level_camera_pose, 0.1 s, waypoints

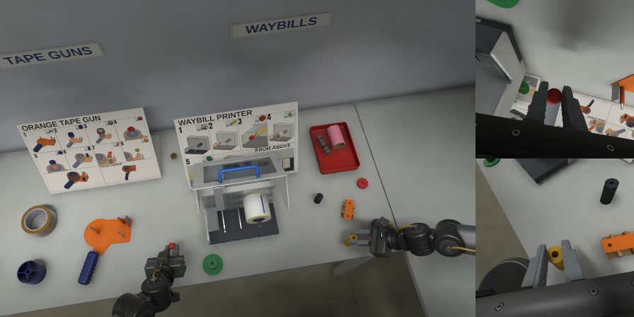R 359 1205 279, -71 68 19, 27 1 96, 21. L -234 1176 238, 2 71 71, -99 9 -6, 20. Camera 1293, -2 90 43, 100 2 0
R590801320429568519527501596021 L442794309502571571401509494020

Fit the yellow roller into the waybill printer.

R585797319430568522540512591000 L442794309501571571401508493000
